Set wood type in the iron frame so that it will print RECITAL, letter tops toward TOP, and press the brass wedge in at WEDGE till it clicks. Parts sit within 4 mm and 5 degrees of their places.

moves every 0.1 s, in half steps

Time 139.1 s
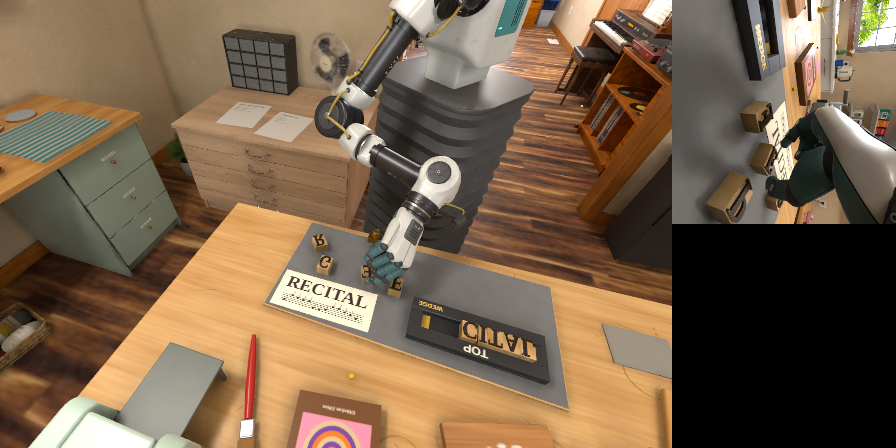C545 R519630347433574506492500400025t515519624i515575625m506544573r490540565l479539559e506591433

R503514500
hold
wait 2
R502498499
hold
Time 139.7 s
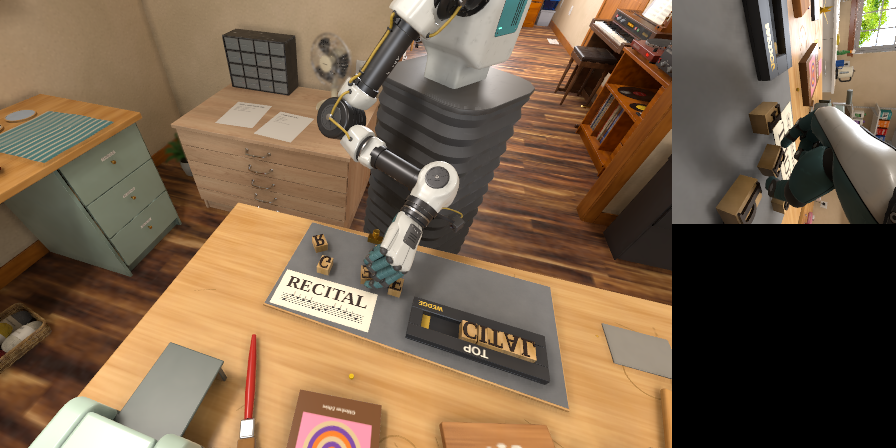C545 R519632347433574505492500400026t515518624i515575625m506544574r490540566l478539560e507592434

Rt500511500i500489500
Rt500504500i500496500r500500499
Rt500503500i500496500r500501500
Rt500501500i500497499
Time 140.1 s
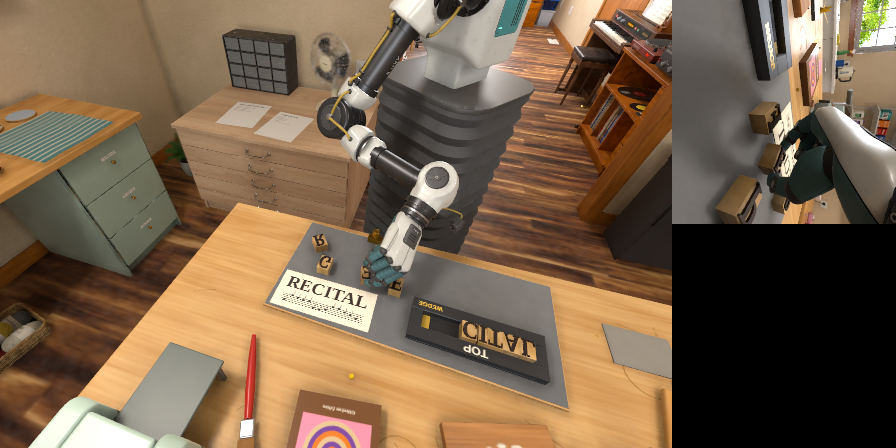C545 R519632347433574505492500400020t515523624i515571626m507544574r490540566l478539560e507591434

Rt501507499i501491498m500500499r500500499l501500499
Rt501513498i501486497m500500497r500500497l501500497
R503492500t501515497i501486497
R503484500497498500500i501486497m500500497r500500497
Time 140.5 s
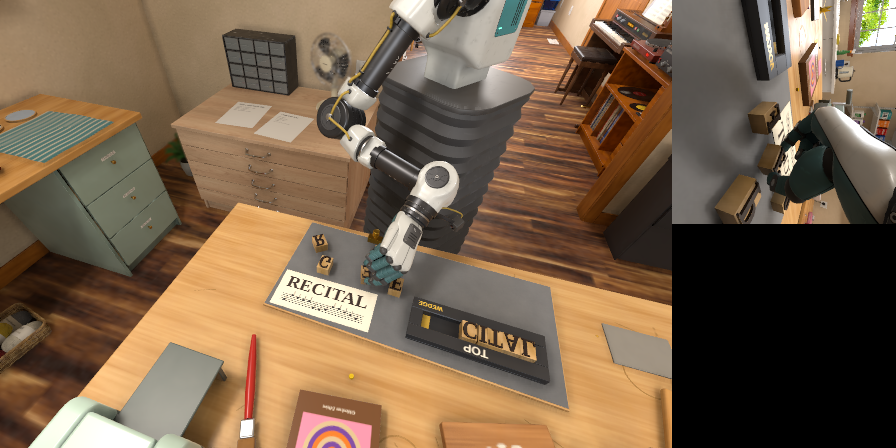C545 R519632347433574505492500400017t515524624i515568625m507544572r490540564l479539557e507591434

R504470502493496500500t501515496i502486496m500500497r500500497l500500498
R504456502489494498500m500500497l500500498
R509450496493484500500m500500497r500500497l501500498
R522454486504470502500m500500497r500500497l501501498
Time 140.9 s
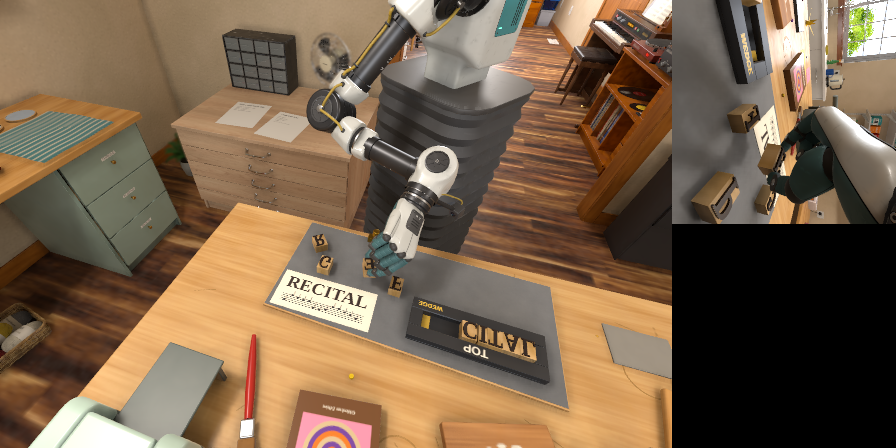C545 R520624347433575496500495400017t515524624i515568625m507544568r490540560l479539555e500587433

R536466475514454502500
R548482467517444500500m500500497r500501497l500500498
R553494460517438500500m500500497l500500498
R554498459518438501500
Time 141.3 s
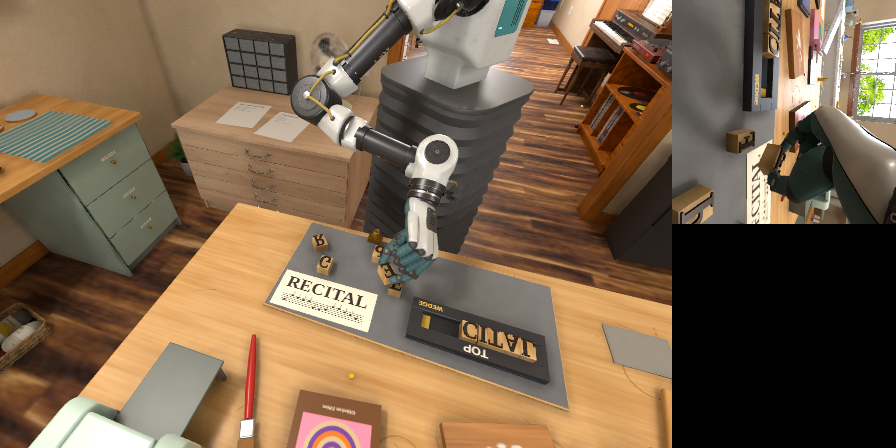C545 R529621339437575480538506408017t515524624i515568625m507544564r491541557l479540552e492577426

R554498462522438503500
R551498464528440507500m500501499r499501499l500501499
R545498466533442510500
R537496470534446512500
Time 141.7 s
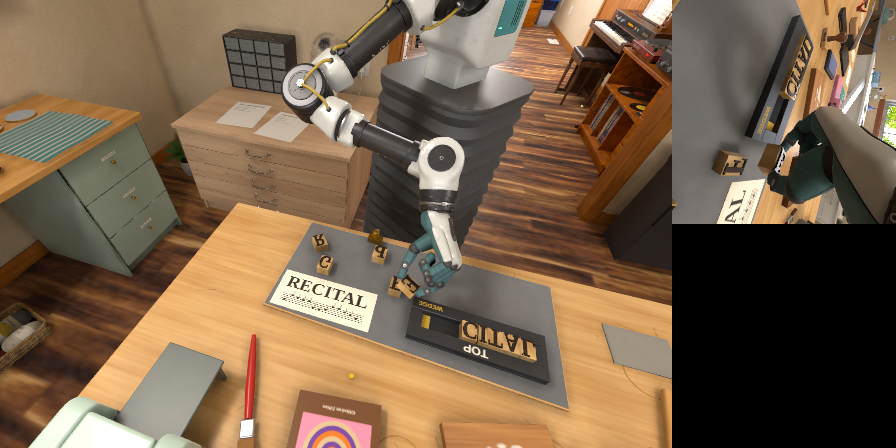C545 R538621332443577471570526433017t515524624i515568625m507545563r490542556l479541551e488568415

R534496475534444512500
R529498478534444512500r500501499l500501500
R526498481533442510500
R522496483530442507500
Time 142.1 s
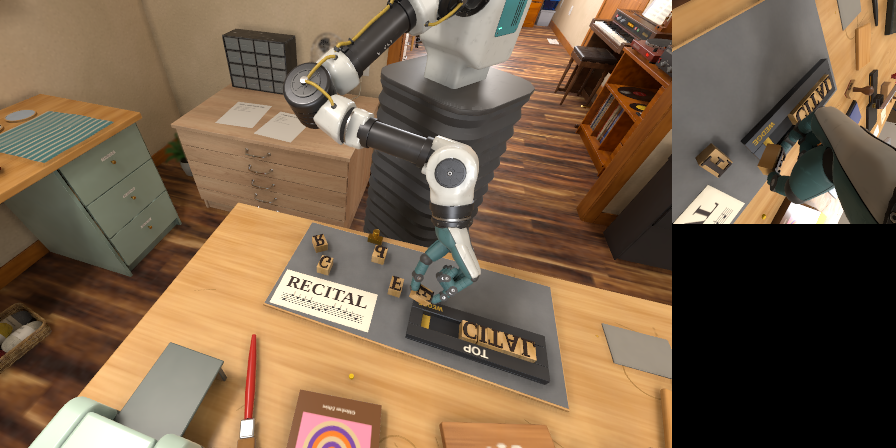C545 R542621328448579468584542466017t515524624i515568625m507545563r490542556l478542551e491565405

R521496484528442504500
R519496486527440500500
R516496488526438495500
R513496488524438492500
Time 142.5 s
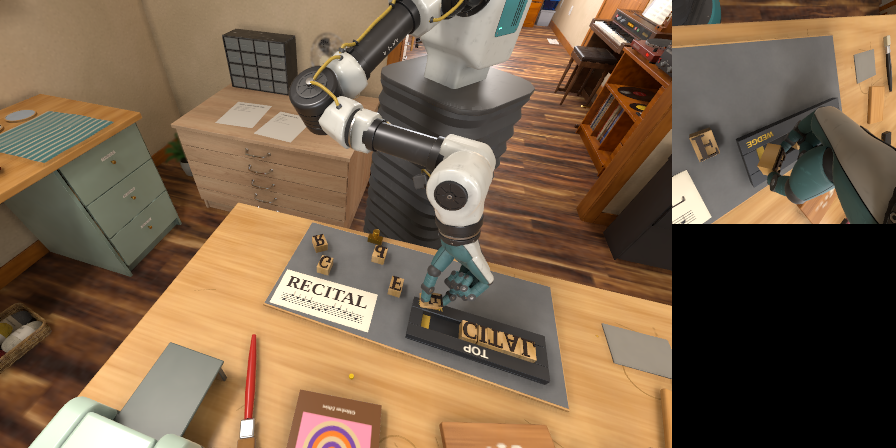C545 R546621325461585464589545511017t515524624i515568625m507545563r490543556l478542551e495565398

R510496487520438487500
R512496486520438483500
R510494487514438479500
R510496487511440472500
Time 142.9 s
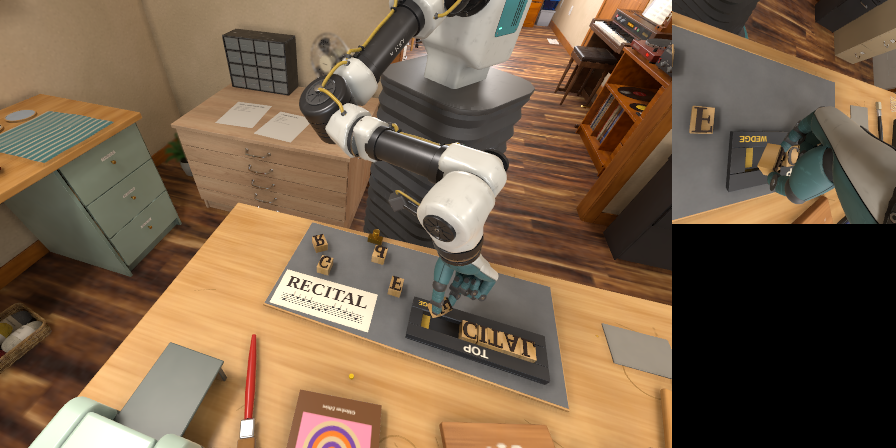C545 R549621321490593465577530557017t515524624i515568625m507545563r490543556l478542551e500566392

R508496487508444467500
R508498487504446465500
R506498488498448461500
R506500488495452454500
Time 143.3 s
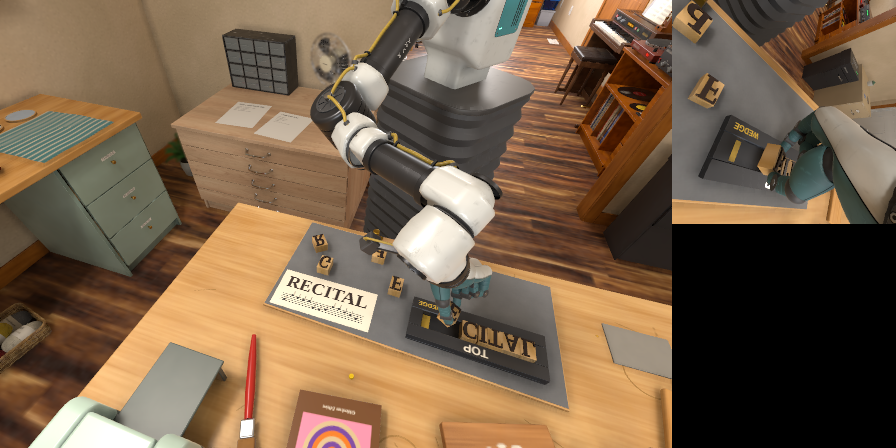C545 R552621319526592470556511582017t515524624i515568625m507545563r490543556l478542551e506567388

R504502489492458453500
R505508496492466456500
R504514502491474464500
R502516503494482472500
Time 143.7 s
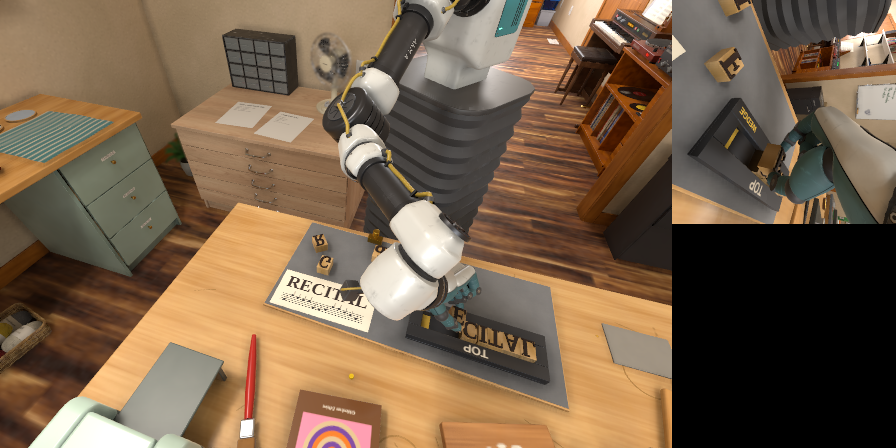C545 R553622318555580474540502592017t515524624i515568625m507545563r490543556l478542551e511568384

R501514502497488482500
hold
hold
R501496504
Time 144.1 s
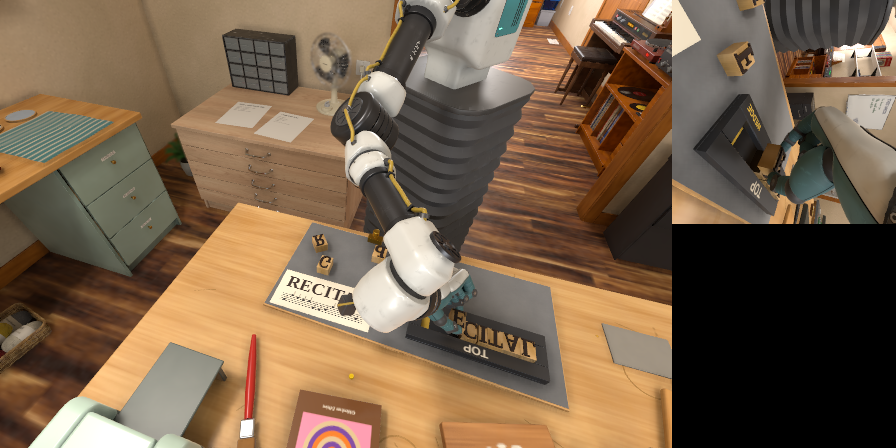C545 R554624318563574477535500594017t515524624i515568625m507545563r490543556l478542551e515569382

hold
hold
R500496503
R498496504497500500500
R498498507494500499500
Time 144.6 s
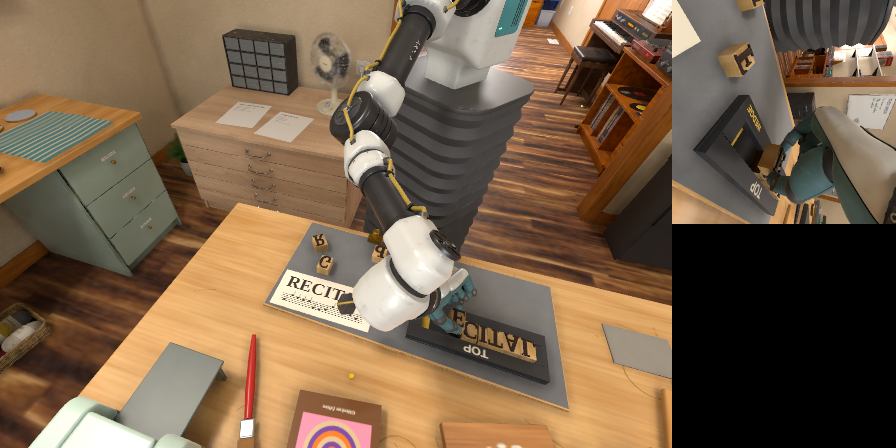C545 R554624318562574476535500594017t515524624i515568625m507545563r490543556l478542551e514569382

R498502507t500515496
R501504504
R502508503
R502508503
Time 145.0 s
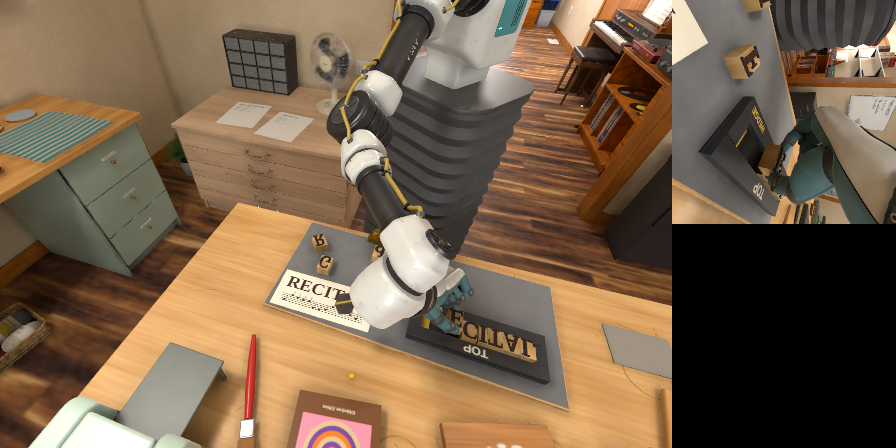C545 R553626318563574475535502594017t514524624i515568625m507545563r490543556l478542551e513569383

R502510503
R502510503
R502508503
R504506502
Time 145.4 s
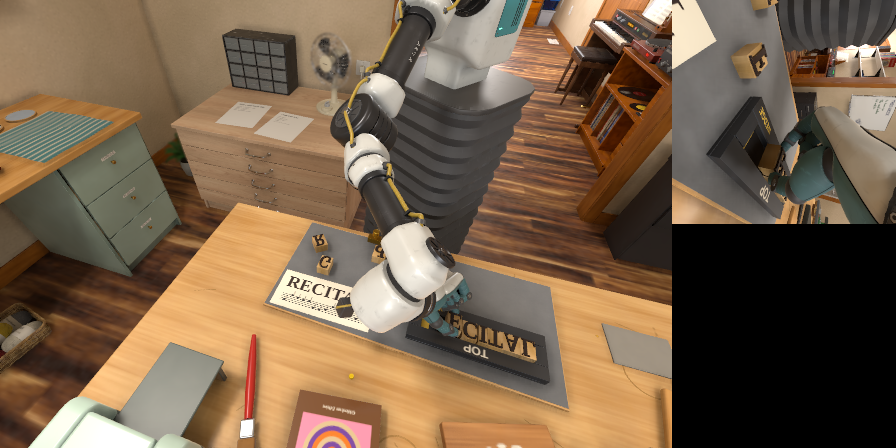C545 R553628318563574475535502594017t514524624i515568625m507545563r490543556l478542551e515571383

R506504501
R510504500
R507506500
R504508502
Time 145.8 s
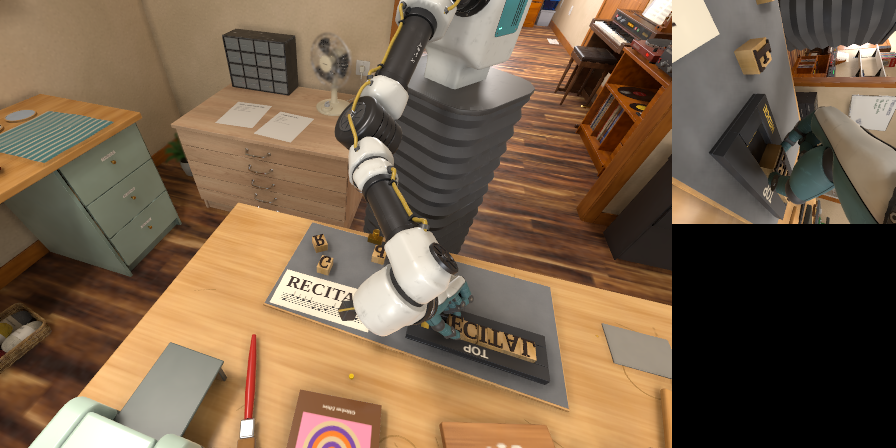C545 R555630318563574475535502594017t514525624i515568625m507545563r490543556l478542551e517571382

hold
hold
hold
Rt501511498i501489498
R501492502t500504499i500496499
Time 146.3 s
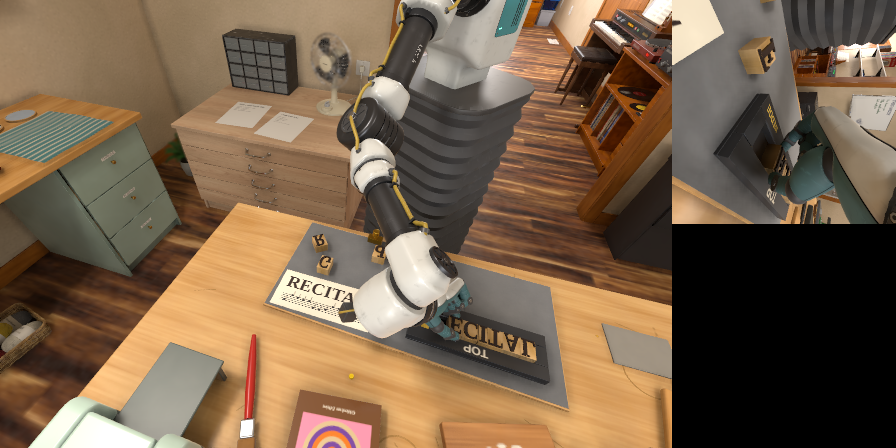C545 R555631318563574475535502594017t514525624i515568625m507545563r490543556l478542551e518572382

R501490502t500499500i500501500
R502488503t500497500i500503500
R501484504t500495500i501505500
R500474503t500490500i500509500m500499505r500500503l501498503
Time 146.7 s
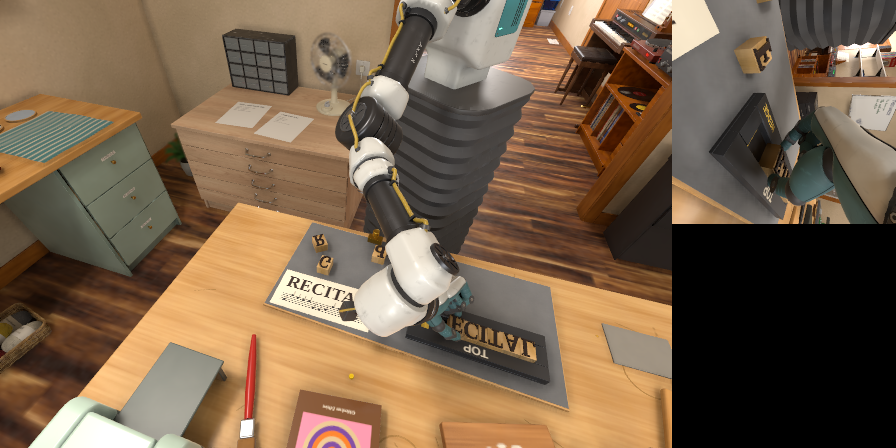C545 R555630318563574475535502594021t514522624i515571625m507545563r490543556l478542551e517571382

R500460503t501493500m500500506r500499503l500499503
R501452504i500504500m500500506r500498507l500499504
R502454506m499500506r500499504l500499502
R501462504r500500504l501498504
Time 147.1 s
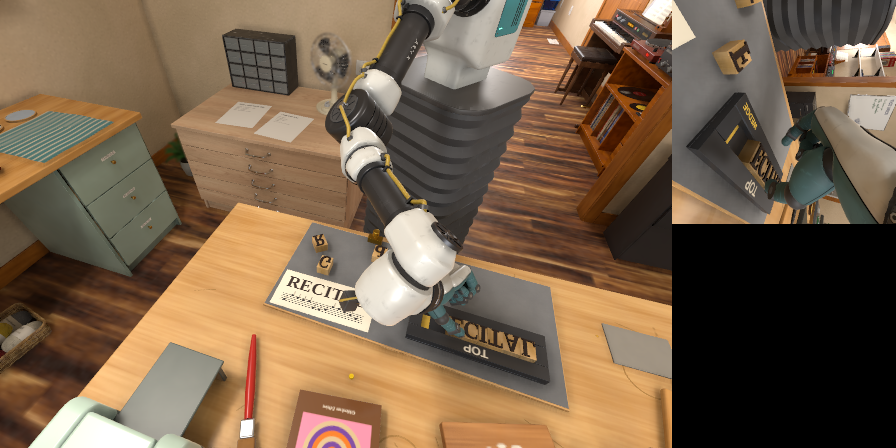C545 R555622318562574475535502594032t515515624i515579625m507545570r490541562l478540555e512568383

R502478503m500499504r500501503
Rr500500502l501499503
R502496503r500500502
Rl500500502
Rr500499501
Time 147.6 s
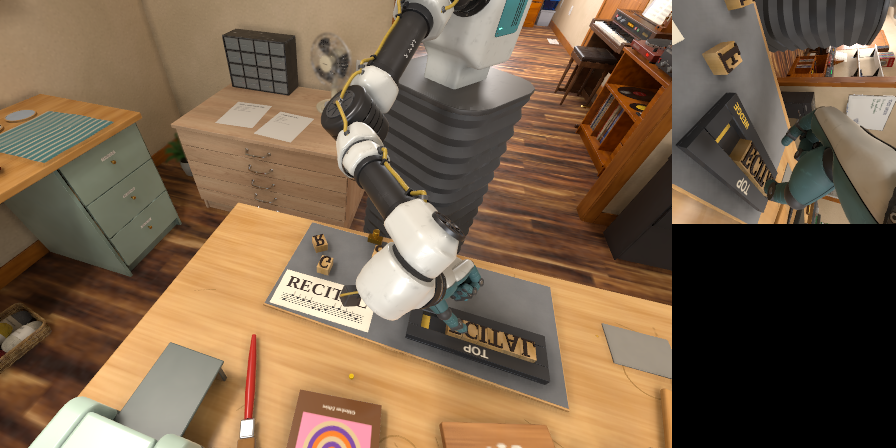C545 R555619318563574475535502594032t515515624i515579625m507544574r490541565l479539559e511567383

Rr500499501 B499500497
B495501486
B489503470
B484506455
